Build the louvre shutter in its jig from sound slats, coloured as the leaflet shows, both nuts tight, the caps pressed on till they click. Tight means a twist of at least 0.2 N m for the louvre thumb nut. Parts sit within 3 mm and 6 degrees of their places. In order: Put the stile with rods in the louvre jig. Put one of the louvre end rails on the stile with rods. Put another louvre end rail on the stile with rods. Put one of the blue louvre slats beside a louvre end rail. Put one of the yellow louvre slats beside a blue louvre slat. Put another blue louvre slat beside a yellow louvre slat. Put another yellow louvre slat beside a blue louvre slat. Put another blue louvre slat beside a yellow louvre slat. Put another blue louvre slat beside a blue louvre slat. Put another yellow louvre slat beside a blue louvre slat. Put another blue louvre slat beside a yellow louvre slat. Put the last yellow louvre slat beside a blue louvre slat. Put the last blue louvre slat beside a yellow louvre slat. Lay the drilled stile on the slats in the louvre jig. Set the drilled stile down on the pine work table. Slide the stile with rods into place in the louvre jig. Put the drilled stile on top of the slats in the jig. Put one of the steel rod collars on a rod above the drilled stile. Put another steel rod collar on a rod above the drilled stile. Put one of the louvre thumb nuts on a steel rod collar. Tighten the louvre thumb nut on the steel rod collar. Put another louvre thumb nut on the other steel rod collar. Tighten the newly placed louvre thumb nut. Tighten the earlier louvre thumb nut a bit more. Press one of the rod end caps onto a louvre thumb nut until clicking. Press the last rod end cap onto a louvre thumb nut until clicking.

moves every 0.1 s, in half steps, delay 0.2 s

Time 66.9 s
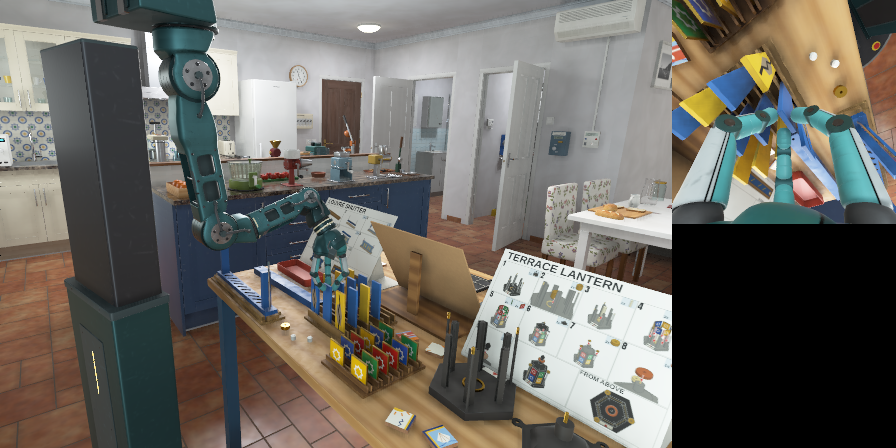C514 R499608515500600499408500540017t500484653i515509652m485509652e431560482

Rt500506500i496497500m504498500
Rt500500499i500500499m504498500
Ri500500499m505497500
Rm505497500
Rm505497500
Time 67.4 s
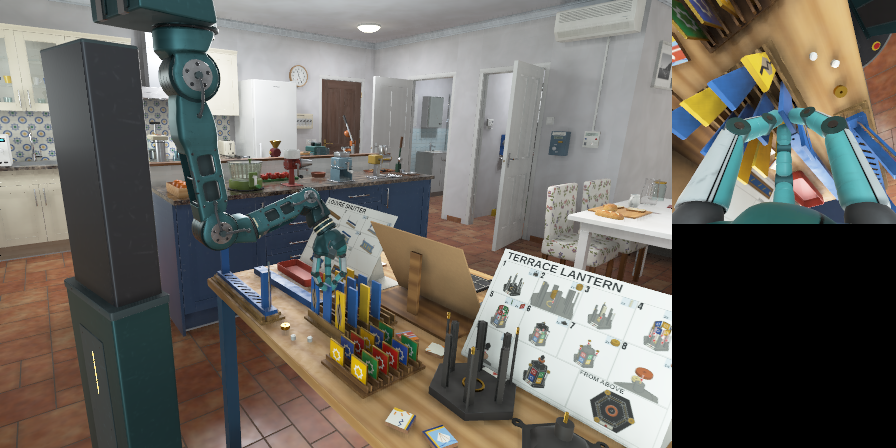C514 R499608515500600499408500540009t500489653i514508653m490506653e431560482

Rt500501499i497498498m503498498
Rt500505498i492496496m506496495
Rt500508497i488493494m510494493
R500498500t500508497i488493494m510494493
R500490500
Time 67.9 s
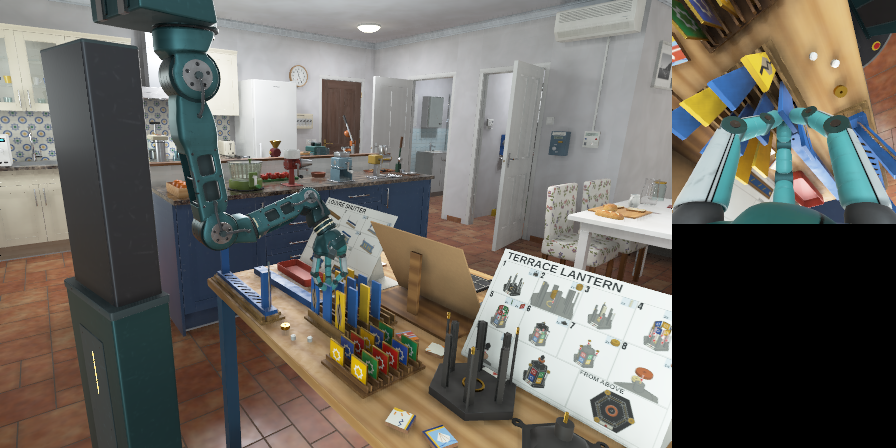C514 R499608515500600499408500540005t500491651i514508652m494504652e431560482

R500480500t500506497
R500464500
R500452500
R500458500
R500472500
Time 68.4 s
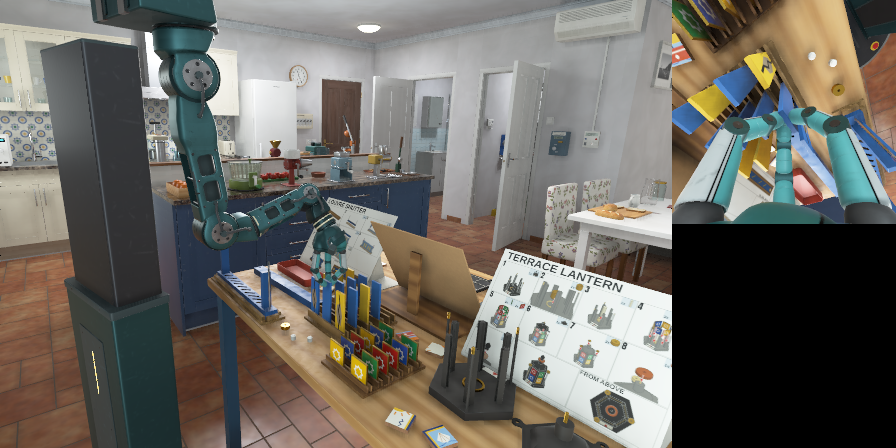C514 R499603515500600500408500540004t500492651i513508652m494503652e432560483

R500486500
hold
hold
hold
R491500495498500502500
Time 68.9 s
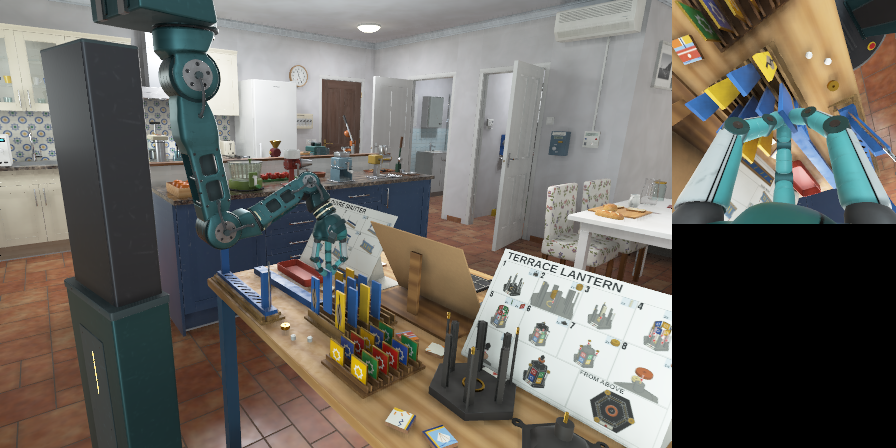C514 R499597515500600499408500540004t500492651i513508652m494503652e433560484

R477500493496500502500
R458500513496500502500
R445500542496500502500
R436500567
R434500581
R431500584500496502500
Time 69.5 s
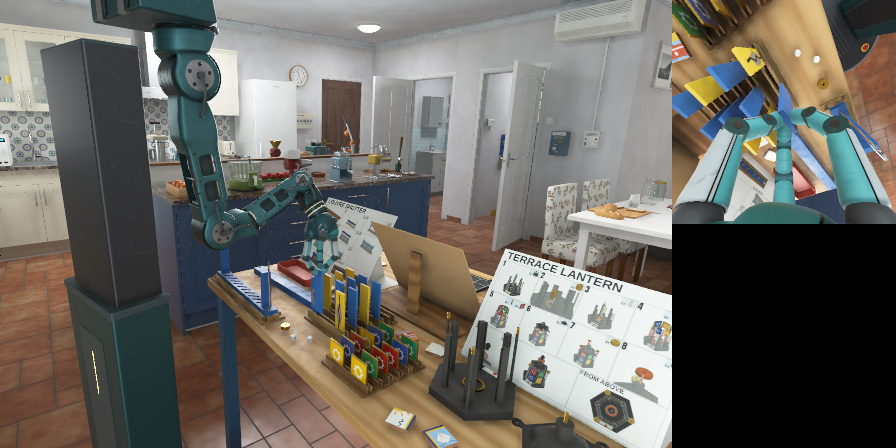C514 R489597519499600496408501540004t500492651i513508652m494503652e430560484

R430500582500492502500
R424500576502484502500
R419498571502478502500
R415500568502476502500
R415500570500474502500
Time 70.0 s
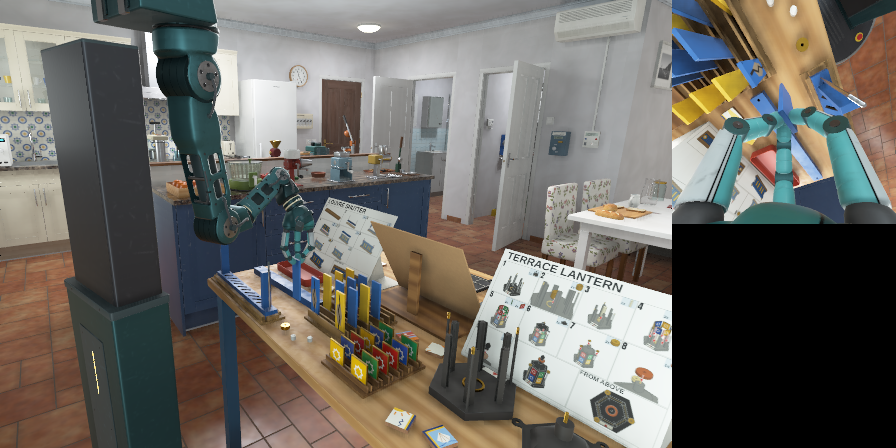C514 R470597540500600496405501532004t500492651i513508652m494503652e429559491

R417498571500474502500
R419498571502474502500
R419500569502474502500
R417500569502474502500
R415498570502474500500
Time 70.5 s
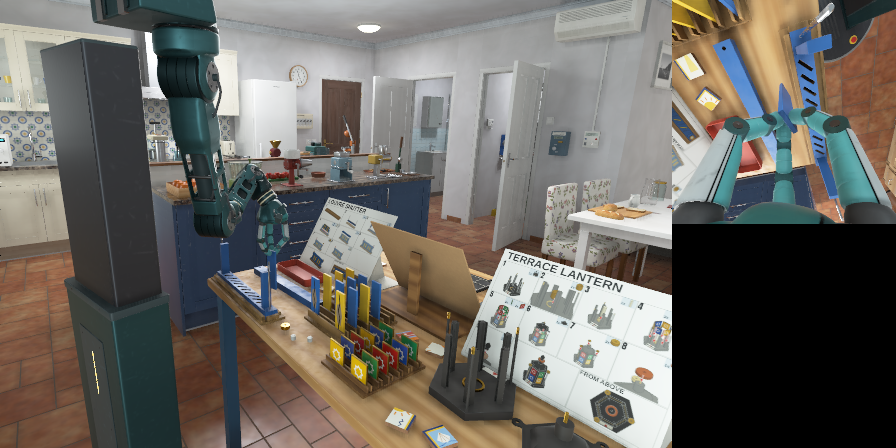C514 R448597559500600496400501509004t500492651i513508652m494503652e425557501

R417498569500474500500
R417498569500476502500
R417498571502476502500
R417498571502474502500
R419498567502474502500
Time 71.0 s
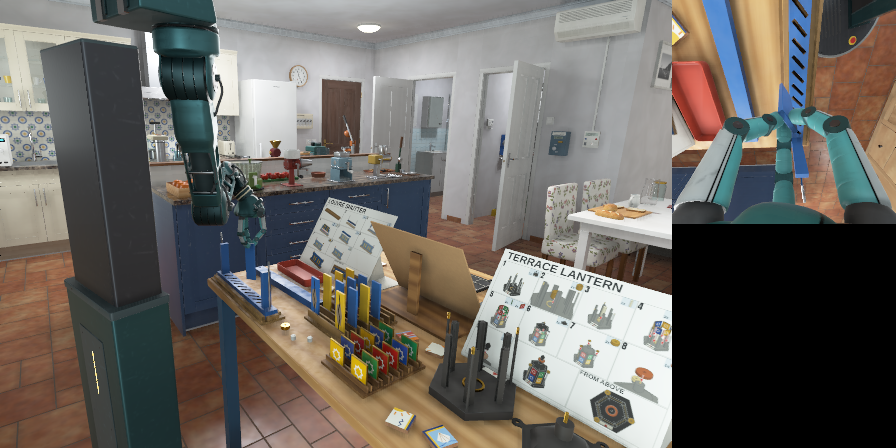C514 R426597577501600495401501486004t500492651i513508652m494503652e417552514

R424500561502476502500
R433506554500480500500
R458514533500488500500
R482520514
R498516502
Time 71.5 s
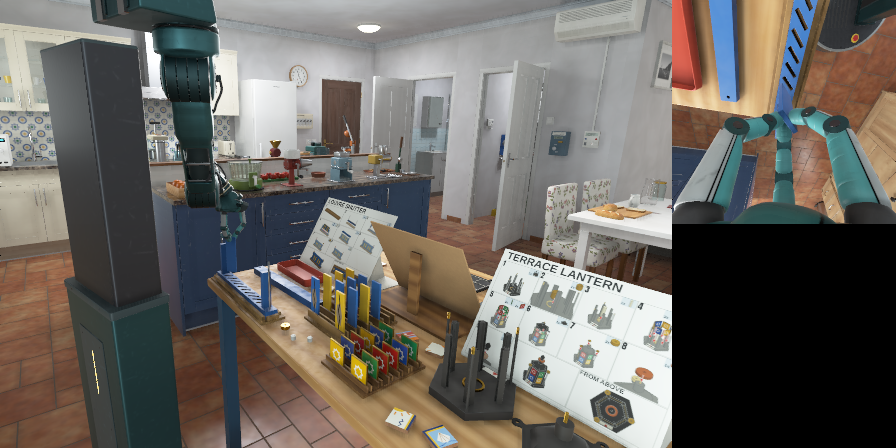C514 R407598593502600495406500466004t500492651i513508652m494503651e408543527

hold
hold
hold
R502506500
R502510498
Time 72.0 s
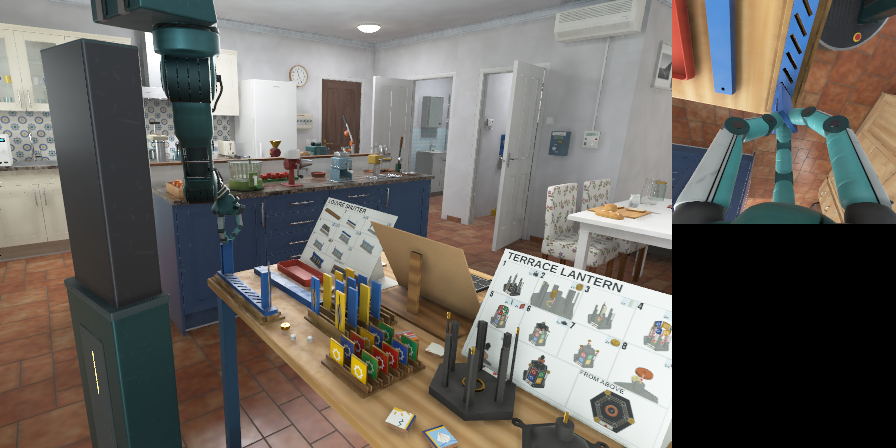C514 R406600594501600496406500465004t500492651i513508652m494503651e408543527

R502514498
R500516498
R500514500
R500512500
hold
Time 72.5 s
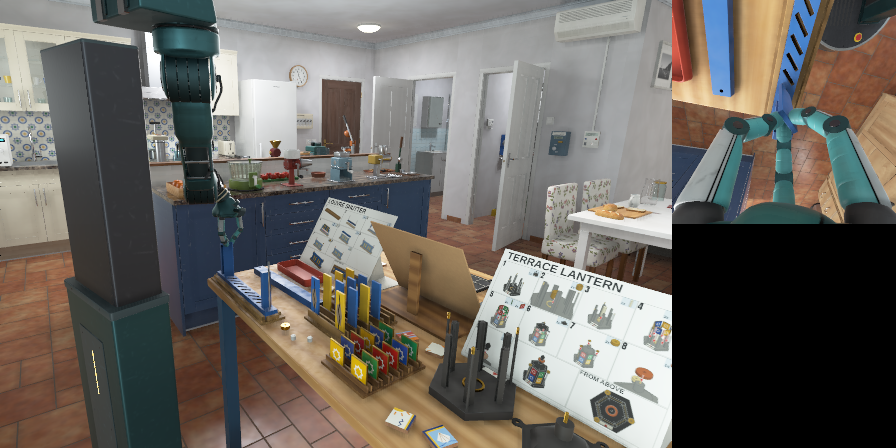C514 R406604593501600496406500465004t500492651i513508652m494503651e408543527

hold
hold
R500500496t500504497i490494495m508496495
R499500494t500499499i494497497m501499498
R499500494t500493501i499500500m494503501
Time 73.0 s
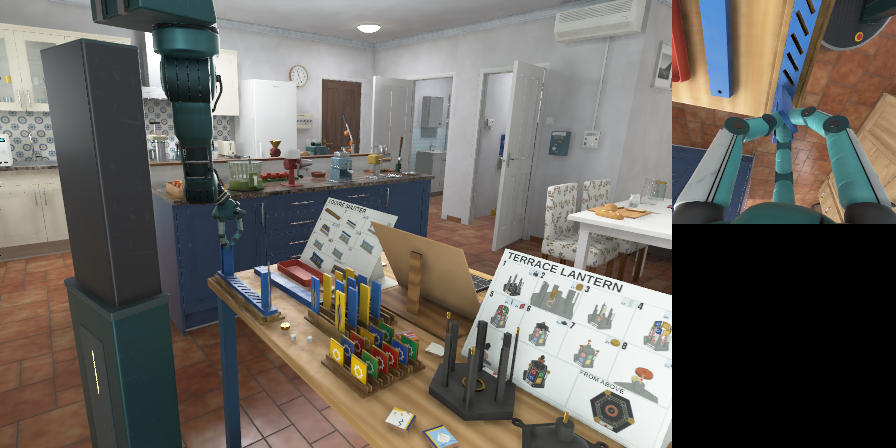C514 R406605593501600496406500465004t500492651i513508652m494503651e408543526

R498496496t500492501i501501500m492505501
R500488498502498500500t500492502m492505501
R502474498t500496501m494504501
R505448495504500500500t500499500m498501500
R513428491504502502500t500498500i503502500m497502500
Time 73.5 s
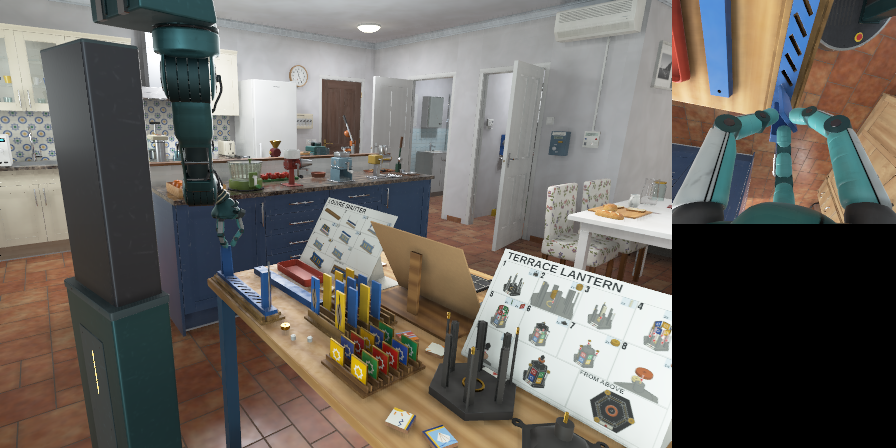C514 R406602592501600497406500465018t500482653i514508652m485508652e409545525

R539438474504508502500t500496500i504502500m497502500
R568460458502514500500
R585482446500520500500t500498500
R591494442500522500500
R591500442498522500500
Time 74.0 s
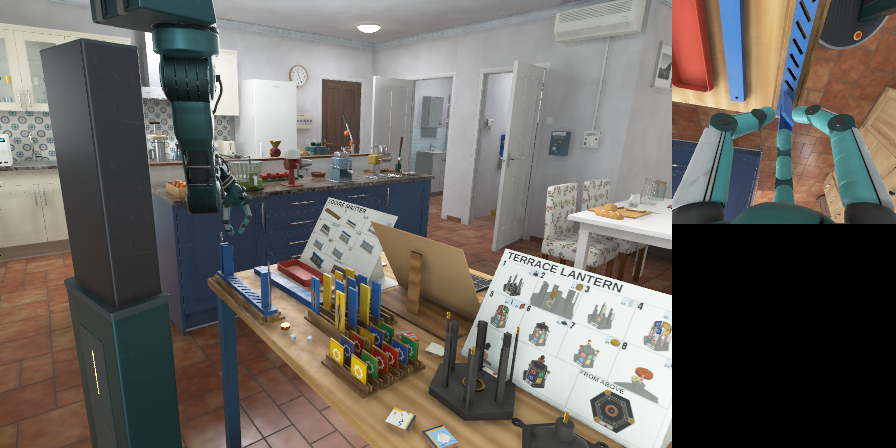C514 R418589585500600500404500473026t500479653i518510652m482511653e415550518

R591502442498522500500
R591502442498522500500
R591502442500522498500
R591502442500522498500
R590502442498522500500
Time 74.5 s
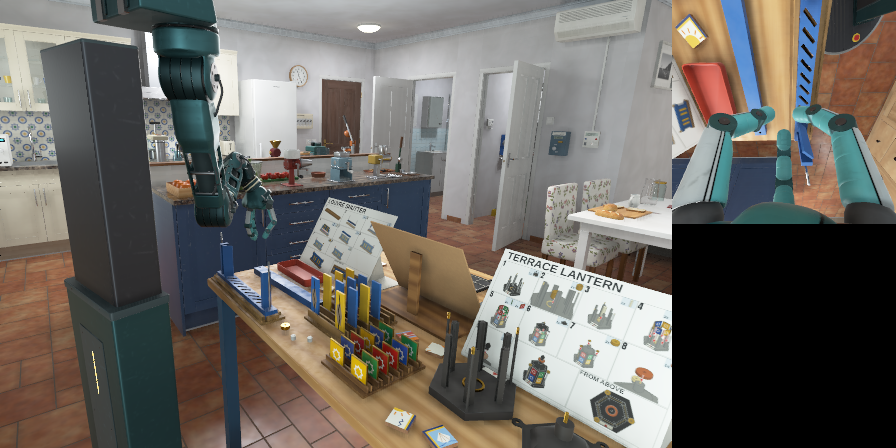C514 R442589569500600500400500493026t500479653i518511652m482511653e424555506

R589500444498522500500
R589502444498522498500
R591502444500522498500
R591502444500522498500
R591500442500522498500
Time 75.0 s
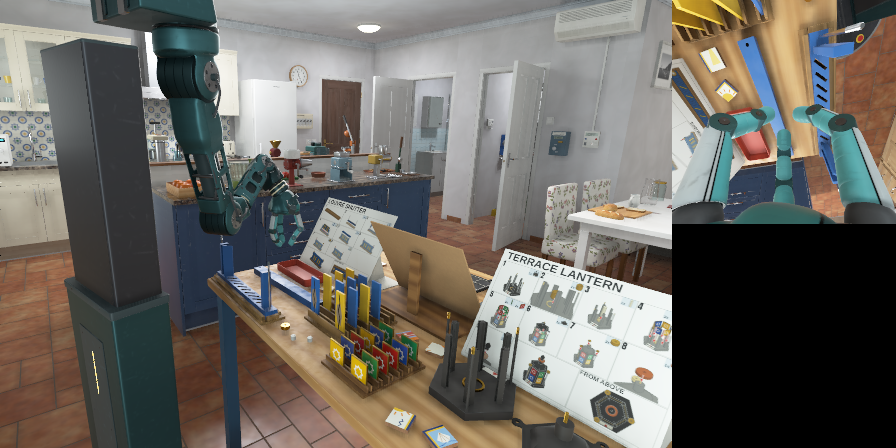C514 R466590554499600500401499514026t500479652i518511652m482511653e431558499

R590500442498522498500
R590500442498522500500
R589504446498520500500
R576520453500518498500
R559536463500514498500
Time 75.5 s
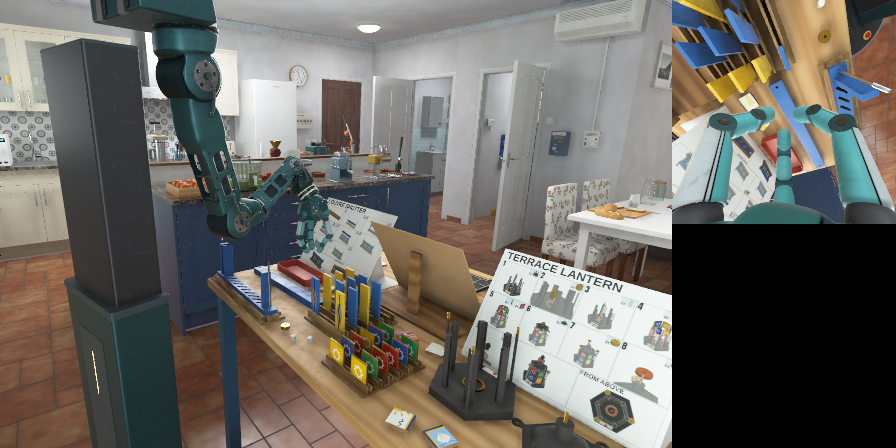C514 R490590539499600500406499533026t500479652i518511652m482511653e438557496

R533540478498508498500
R513532493
R500518500
hold
hold
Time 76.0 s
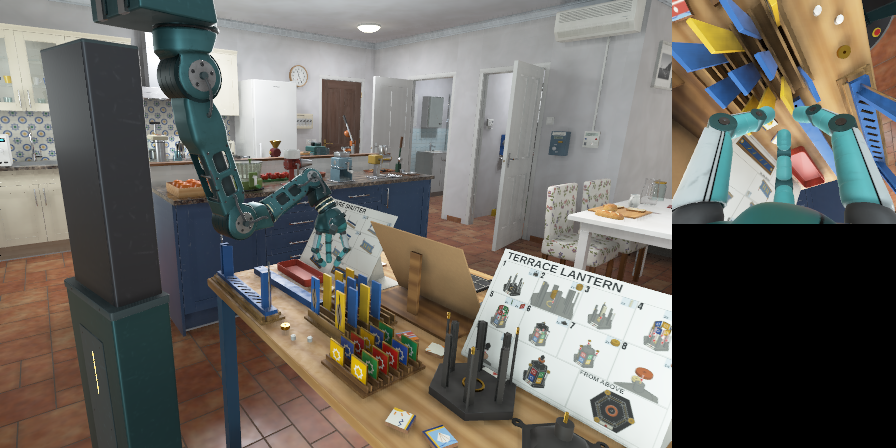C514 R498598534500600499408500539026t500479653i518511652m482511653e439558494

hold
R500508500
R500520498
R500534498500502500500
R500542498
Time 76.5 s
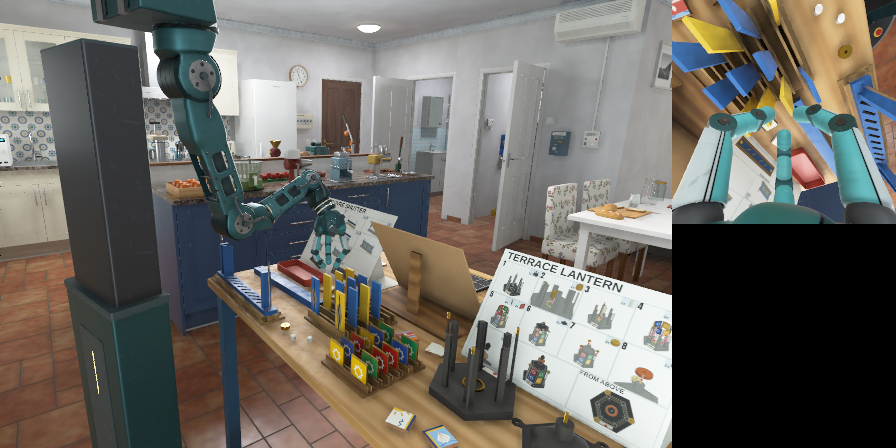C514 R498600534500600499408500539026t500479653i518511652m482511653e439558494

R500536500
R500526500
R498514500
hold
hold
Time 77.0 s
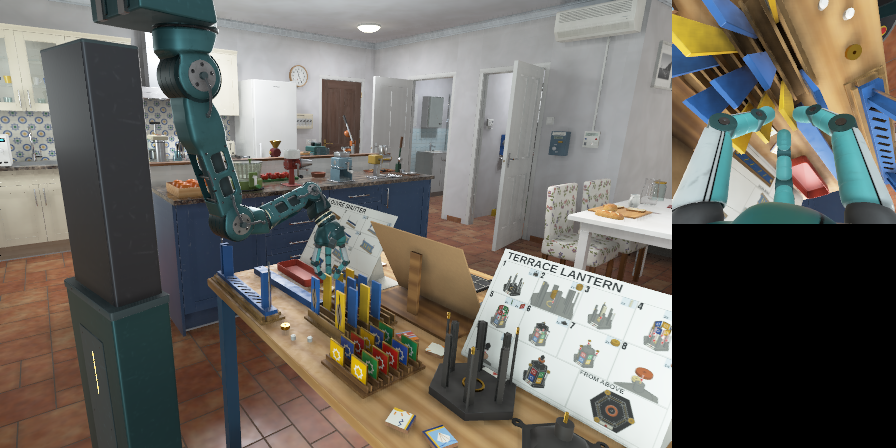C514 R498608534500600499408500540026t500479653i518511652m482511653e438558493

Rt500503500i498499500m503498500
Rt500505500i496498500m505497500
Rt500505500
Rt500505500i496498500m505497500
Rt500505500i496498500m505497500
Rt500505500i496498500m505497500
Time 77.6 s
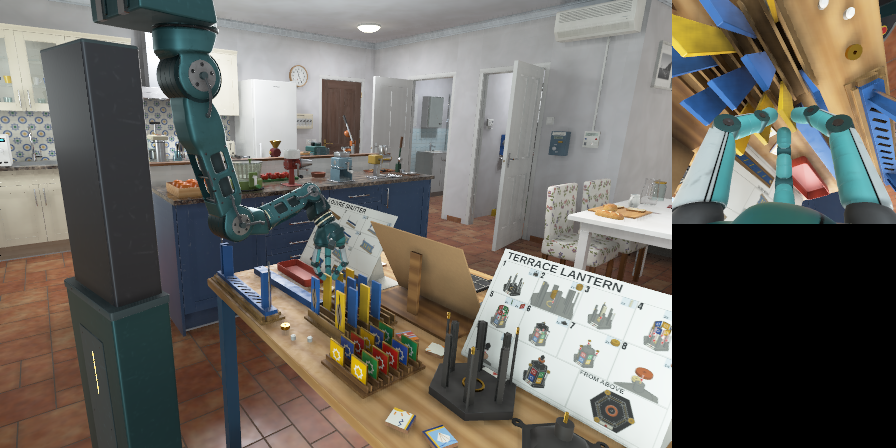C514 R498608534500600499408500540017t500484653i515509652m486508653e438558493

Rt500505500i496497500m505497500
Rt500506500i500500499m501500500
Rt500506499i500500499m500500499
Ri497498499m502499499
Rt500503498i491495497m507496497
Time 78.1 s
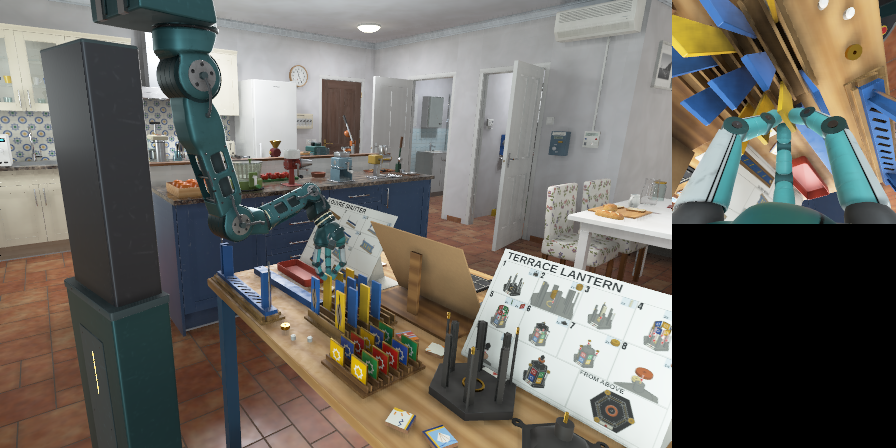C514 R498608534500600499408500540008t500490653i514508653m490506653e438558493

Rt500505497i487493494m511494495
R500498500t500508495i485491492m512493493
R502490500
R502480500t500507496i486492493m510495494
R500464500
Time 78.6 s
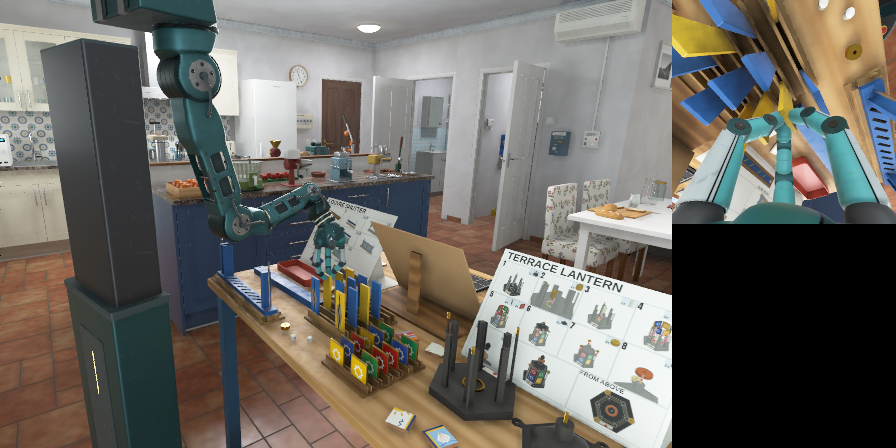C514 R498608534500600499408500540004t500493652i513508653m493504652e438558493

R500452500m510495494
R500458500
R500472500
R500486500
Ri486492492m510496494
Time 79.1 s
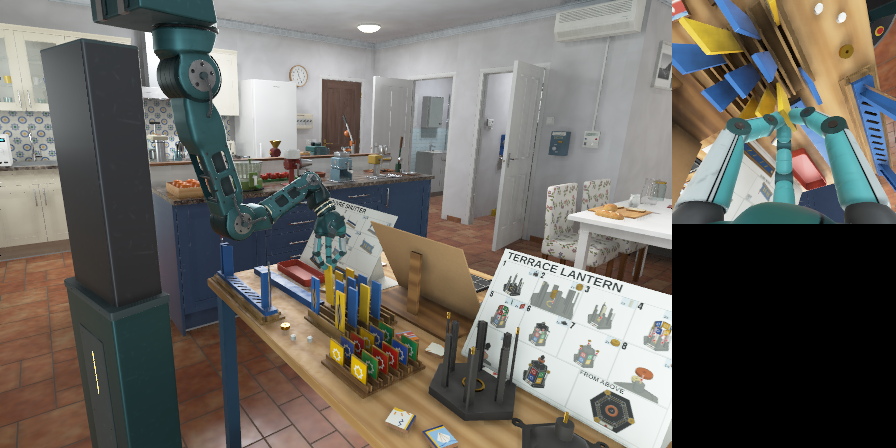C514 R498598534500600500408500540004t500493652i513508653m493504652e439558494

Rm510496495
Rm510496495
R498500500t501506497m510496495
R489500507500496500500t501506497m510496495
R476500515500494500500t501506497m510496495
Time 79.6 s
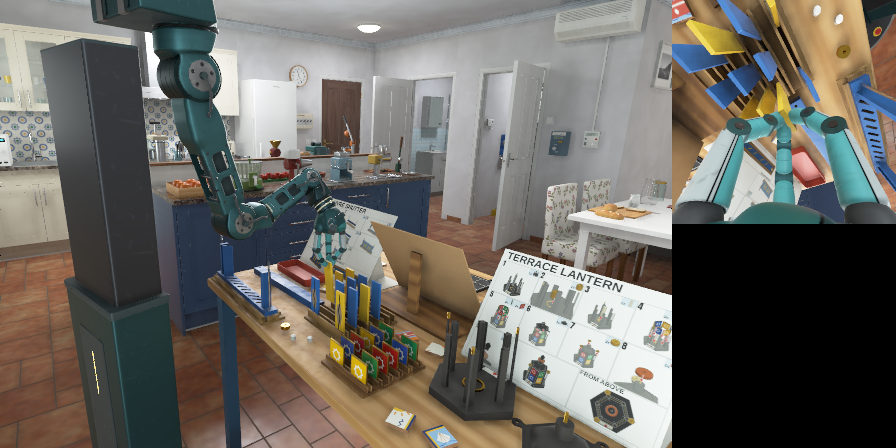C514 R498597534500600499408500540004t500493652i513508653m493504652e439558494

R454500529500488502500t501506497i486491492m511496495
R433498540498482502500t501506497m511497494
R417498551498478502500t501506497m511497494
R409500556498476502500t501506497i486491492m510497494
R407500557500476502500t501506496m510497494
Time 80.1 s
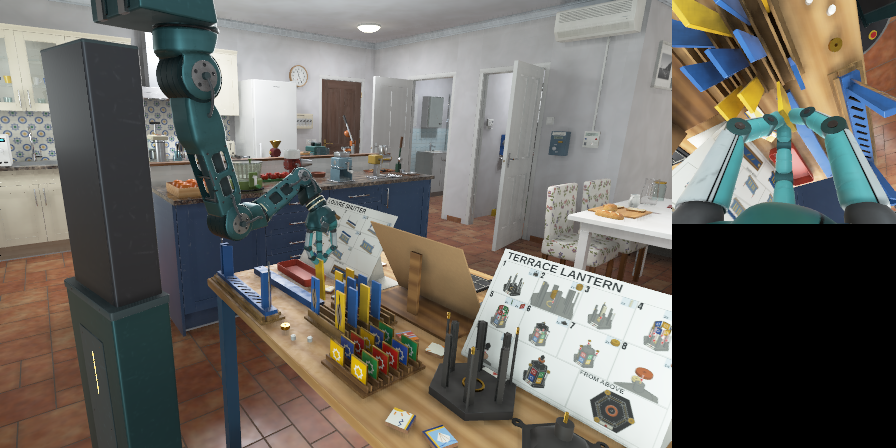C514 R487597541500600498405500530003t500492652i513508653m494504652e435558494

R409498558500476504500t501506497i486491492m510497495
R409498556498476504500t501506497i486491492m510497495
R409498558498476504500t501506497i486491491m510497495
R407498557498476504500t501506497i486491491m510497495
R407498557498476504500t501506497i486491491m510497495
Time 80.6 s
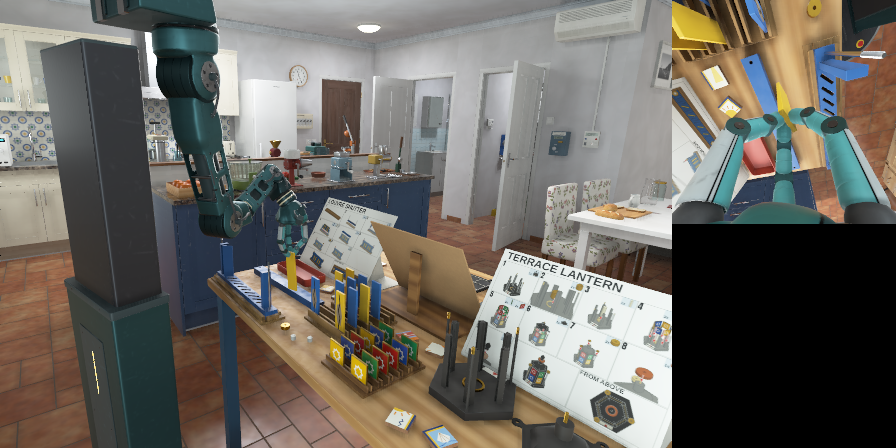C514 R463597556499600496400499508004t500492652i513507653m493504652e429558499

R407500557500476502500t501506497i486491492m510497495
R407500557500474502500t501506497i486491492m510498495
R409498558498474504500t501506497i486491492m510498495
R409498558498476504500t501506497i486490492m510498495
R409498558500476504500t501506497i486490491m510498495
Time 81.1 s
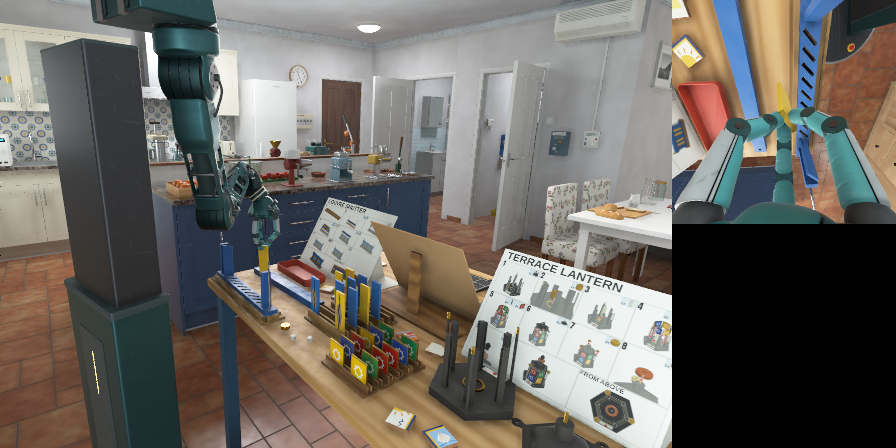C514 R438597571499600494401498486004t500492652i513507653m493504652e422554509

R409498556500476504500t501506497i486490491m510498495
R415500552500478502500t501506497i486490491m510498495
R424506545498480502500t501506497i486490491m510498495
R452514529500488502500t501506497i486490491m510498495
R480520512t501506497i486490491m510498495
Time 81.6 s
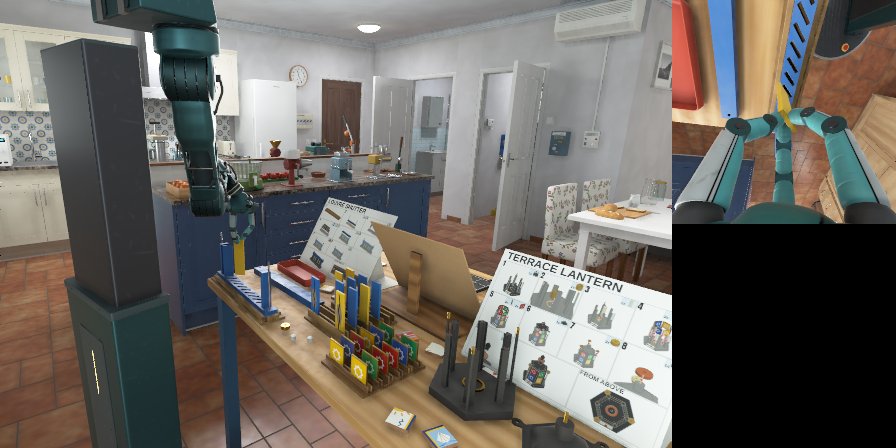C514 R415597585499600492406496465004t500492652i513507653m493504652e413548521

R498516502t501506497i486490491m510498495
Rt501506497i486490491m510499495
R502500498t501506497i486490491m510499495
Rt501506497i486490491m510499495
R500502500t501506497i486490491m510499495
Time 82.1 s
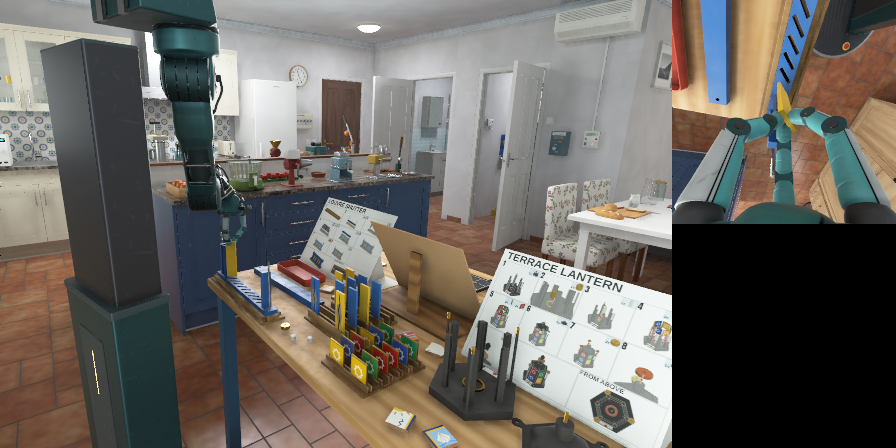C514 R410600588498600492408495462004t500492652i513507653m493504652e412547522

R500504502t501506497i486490491m510499495
R500506504t501506497i486489491m510499495
R500510504t501505497i486489491m510499495
R500512502t501505497i486489491m510499495
R500514500t501505497i486489491m510499495
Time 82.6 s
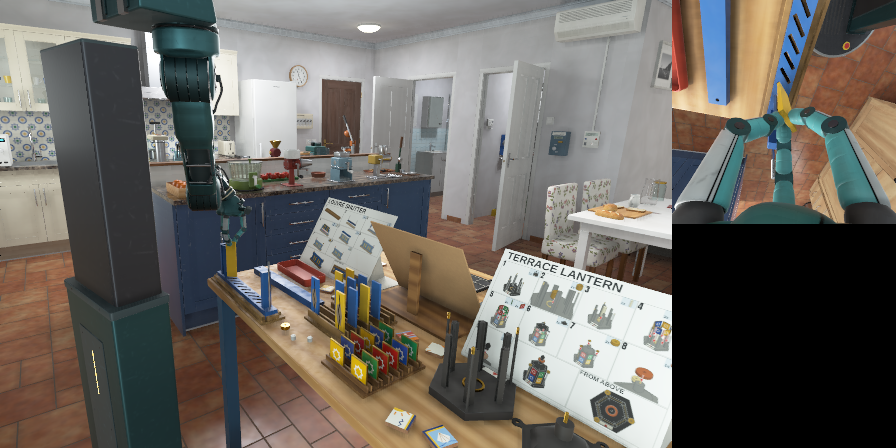C514 R410601588498600491408495462004t500492652i513507653m493504652e412547523

R500514500t501506497i486489491m510499495
R500512500t501505498i486489491m510500496
R500512498t501505498i486489491m510500496
Rt501505498i486489491m510500496
Rt501506497i486489491m510500495
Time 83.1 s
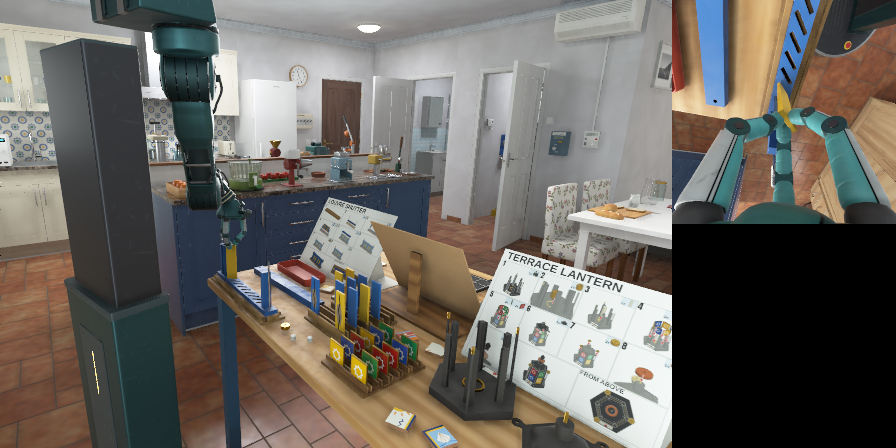C514 R410604588498600491408495462004t500492652i513507653m493504652e412547523

Rt501506497i486489491m510500496
Rt501505497i486489491m510500496
Rt501504498i489491494m508499497
R500500498t500501499i496497498m503500499
R500500496t500499500i501500500m499500500
R500500496t500499500m499501500
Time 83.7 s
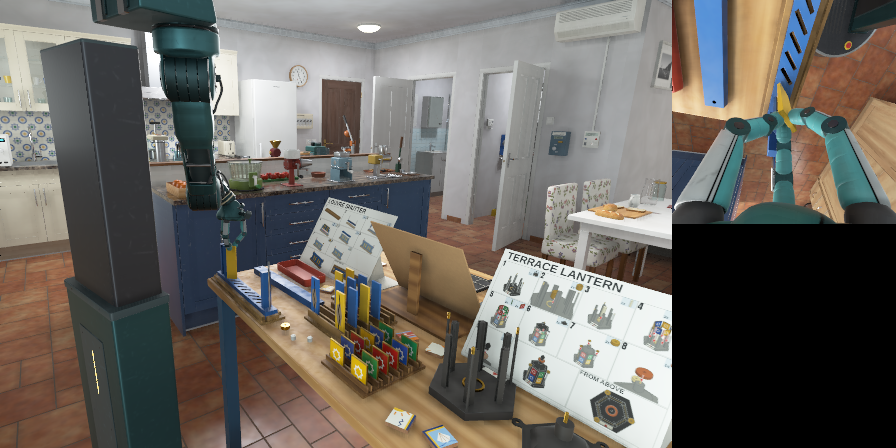C514 R410605588498600492408495462004t500492652i513508653m493504652e412547522

R498498496t500498500i501501499m498501499
R498486496502498500500t500497500i501501499m498501500
R500470496504498498500t500493500i503502499m495503500
R507442495508500497500m495503500
R518424488510502497500i501501500m496502501
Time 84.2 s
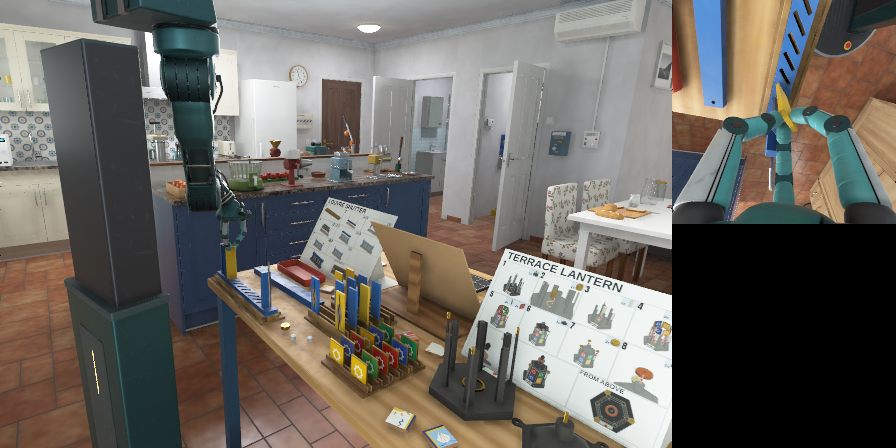C514 R410603587498600493408496461010t500489652i516509653m491505652e412548521

R546438469508510499500t500494501i504502500m494504501
R575464449504516498500i502501500
R592486439502520498500t500496500i501500500
R596496437500522500500m498501500
R596502435498524500500
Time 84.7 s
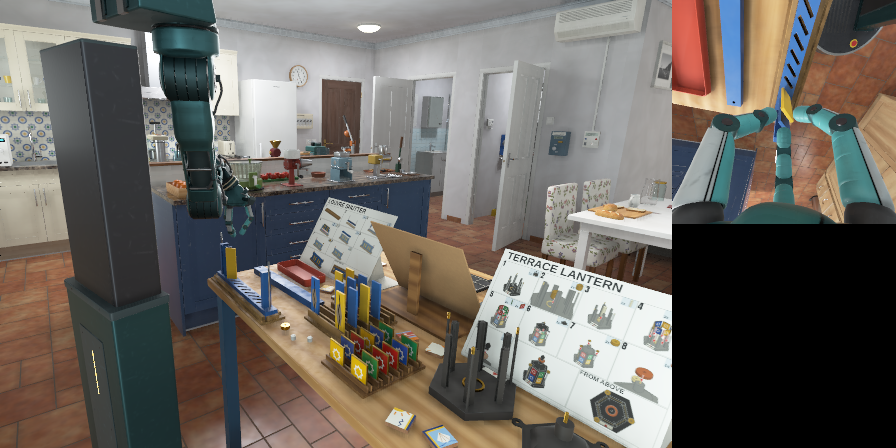C514 R421589580500600500405500468025t500480653i519511653m483510652e418553511

R594502437498524500500
R592502437500522498500
R594500437500522498500
R594502437498522498500
R594502437498524500500
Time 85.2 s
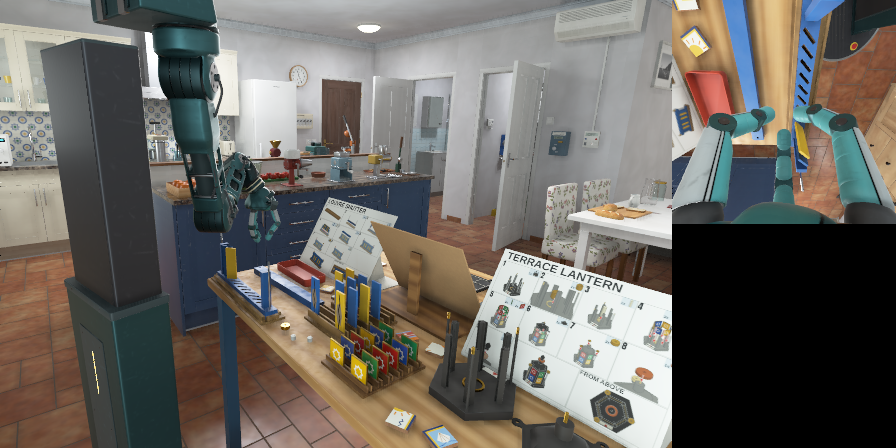C514 R446589563500600501401500489026t500479652i519511653m482510652e426558499

R594502437498524500500
R596500437500522498500
R594500439500522498500
R594502437498522498500
R594502437498522498500
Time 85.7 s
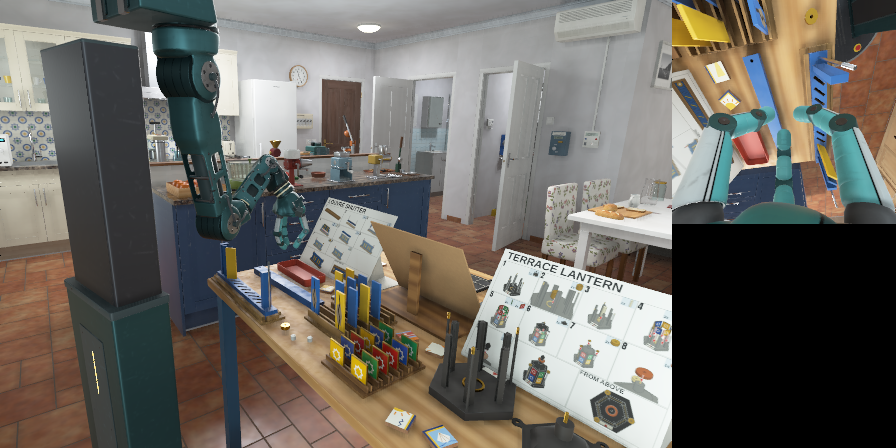C514 R471589546499600500400499510026t500479652i519511653m482510652e431559492

R594502437498522498500
R594500439500524498500
R594502441500522498500
R583518446498520498500
R568534456498516498500
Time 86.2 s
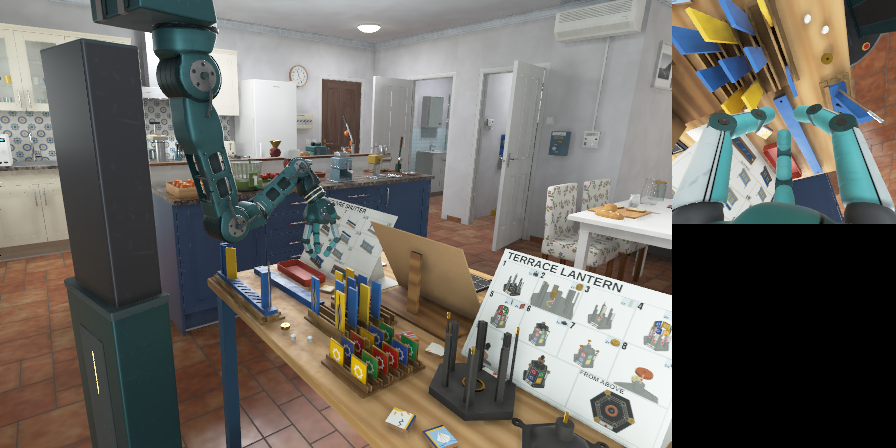C514 R496590530499600501405499530026t500479652i519511653m482511652e439558491

R541540475
R515534492
R502520500
hold
R500500502500502500500
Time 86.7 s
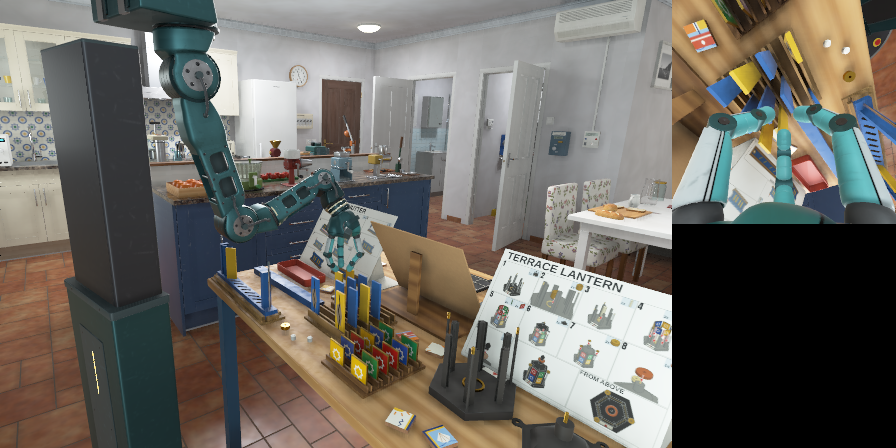C514 R508598522499600500408500539026t500479652i519511653m482511652e441558490

hold
R500500500
R498502500
R498510500
R498520500
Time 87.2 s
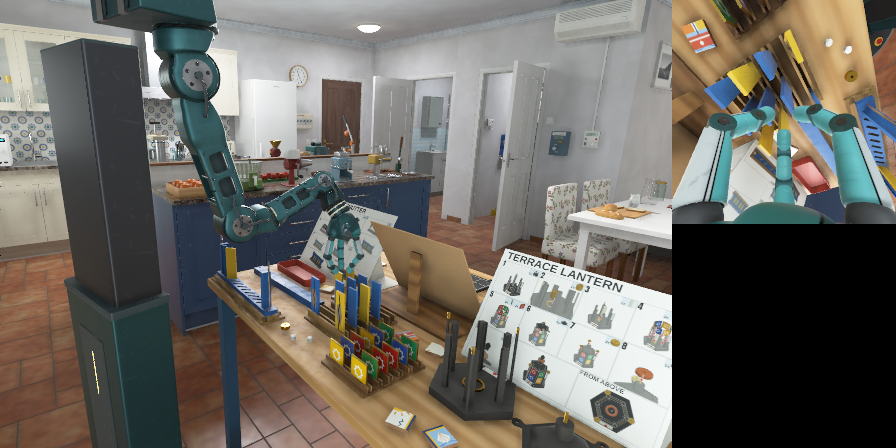C514 R508598522500600500408500540026t500479652i519511653m482511652e441558490

R498534500
R498544498500502500500
R500538498
R500526500
R500514500
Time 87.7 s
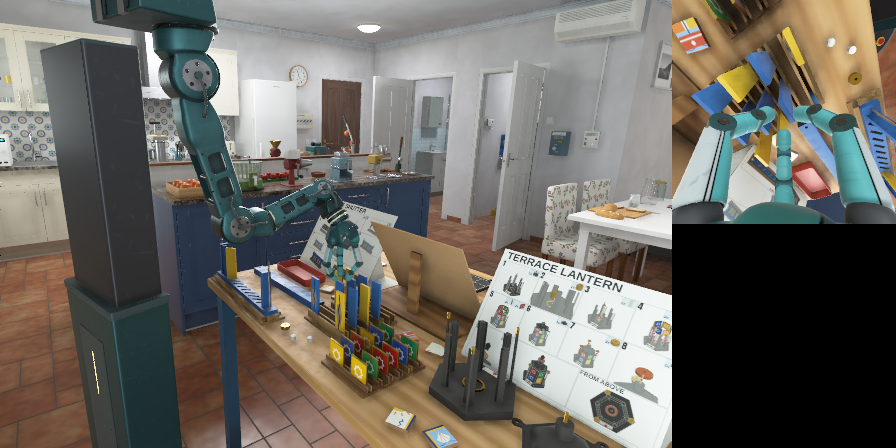C514 R507606521499600500408499540026t500479652i519511653m482511652e440558489

hold
R500500500
Rt500502500i497499500m502499500
Rt500504500i496497500m504497500
Rt500504500i495497500
Rt500504500i495497500m505497500
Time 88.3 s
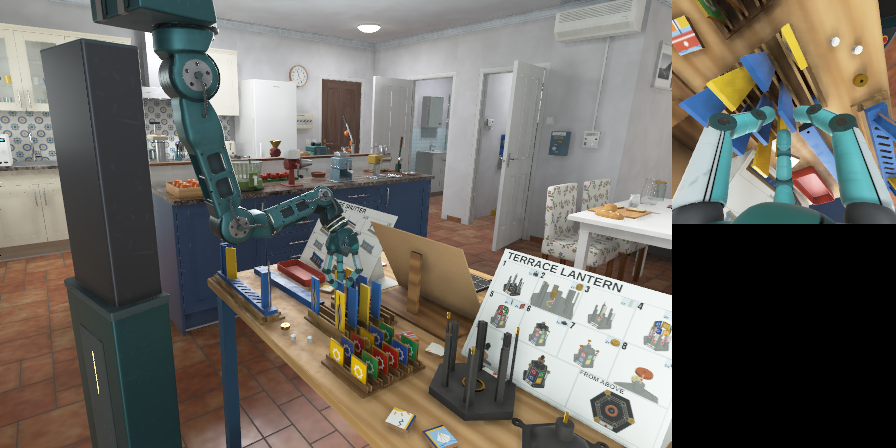C514 R507608522500600500408500540024t500480652i518510653m483510653e440558489

Rt500504500i495497500m505497500
Rt500504500i495497500m505497500
Rt500505500i499499499m505497499
Rt500505500m500500499
Rt500505500
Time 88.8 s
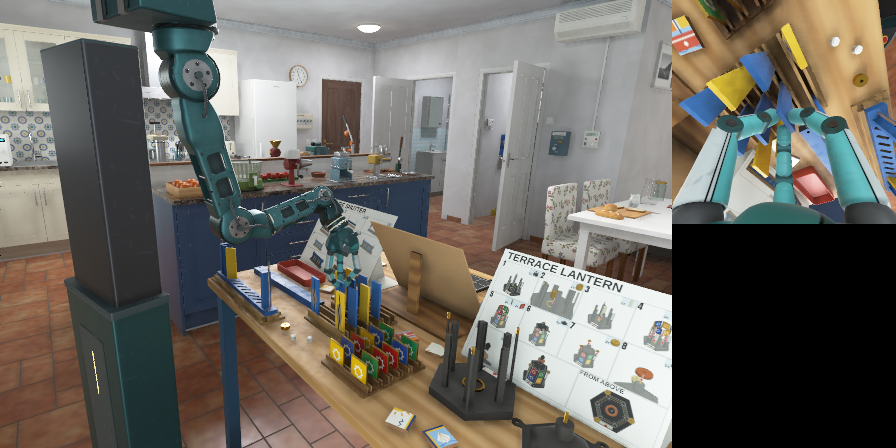C514 R507608522500600500408500540011t500486653i512507654m489507653e440558489

Rt500505500
Rt500502498i494497497m505497498
Rt500504497i490494495m509495496
R500498500t500507495i486492493m512493494
R500490500m509495495
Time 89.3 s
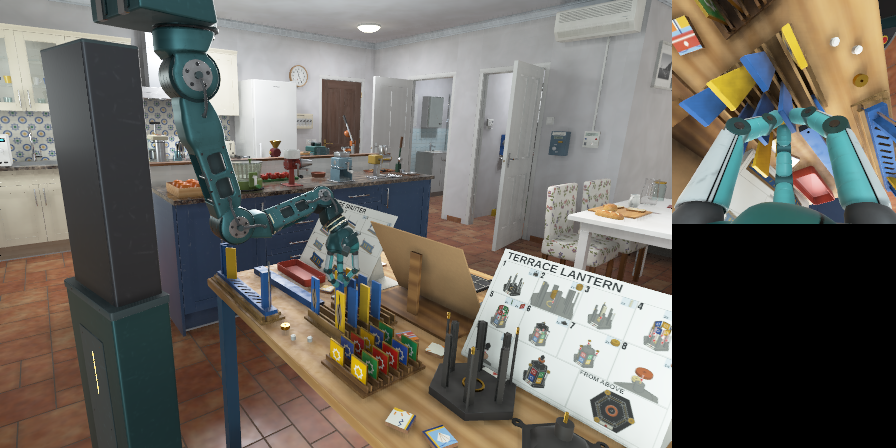C514 R507608522500600500408500540008t500490652i513508653m490506652e440558489

R500480500i488493493m509495495
R500464500
R500452500i488493494
R502456500
R500472500
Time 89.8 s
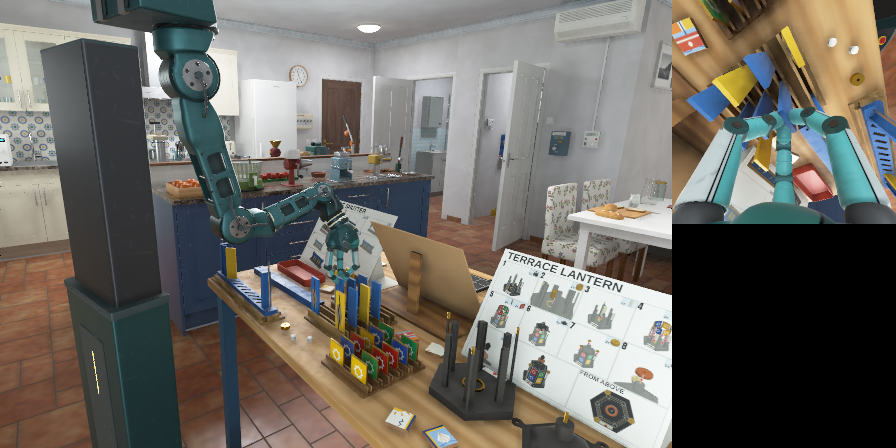C514 R507603521500600500408500540004t500492651i513507652m493504651e440558489

R500486500
hold
hold
hold
R489500507500498500500
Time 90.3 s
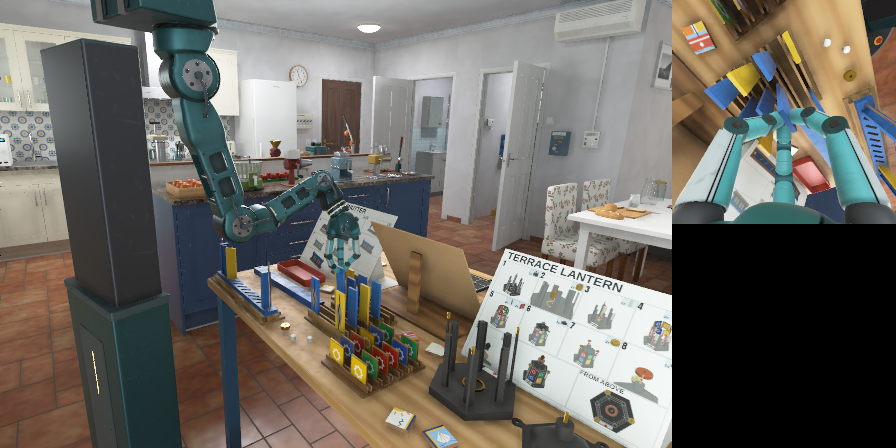C514 R507597521500600500408500540004t500492651i513508653m493504651e441558490

R478500515500494500500
R456500529498488500500
R437500541498484500500
R421500551498482502500
R415500554500480502500
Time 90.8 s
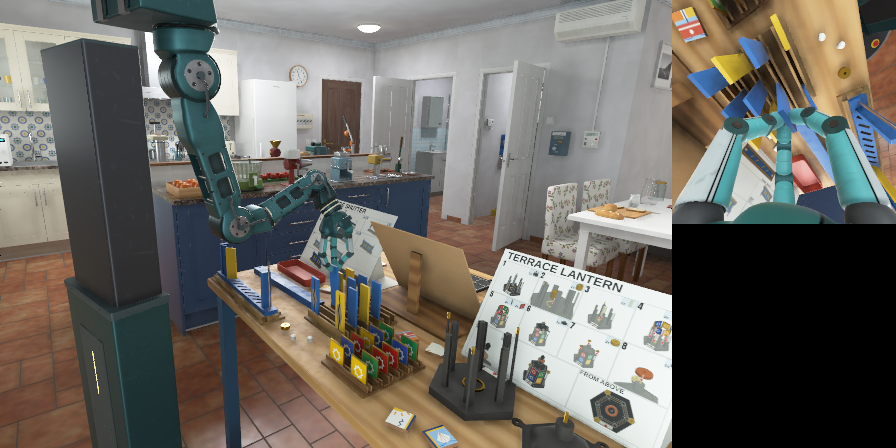C514 R499597527500600499406500533004t500492651i513508653m493504651e437559490

R412498558500478502500
R412498558500478504500
R412500558498478504500
R412500558498478504500
R410500558500478504500
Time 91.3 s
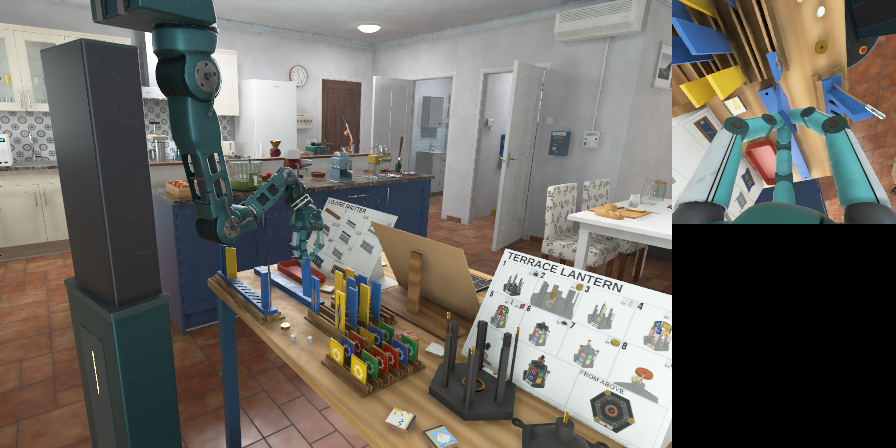C514 R476597542499600497401500514004t500492651i513507653m493504651e431559490

R410498558500478504500
R412498558500478504500
R412498558500478502500
R412500558500480502500
R412500558498480504500
